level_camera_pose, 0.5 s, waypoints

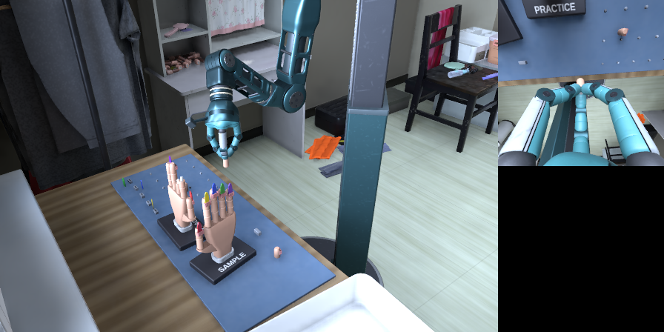R -90 618 1054, 0 100 1, -1 -1 100, 3, tips 0 -9 152, 8 5 152, -9 5 152. Base. Camera 783, -2 53 85, 100 4 0
R478655513500600501499499600003t500500500i500500500m500500500 B500500500

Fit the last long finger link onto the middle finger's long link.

R475637491498600498477502597000t500508496i489494493m511494494
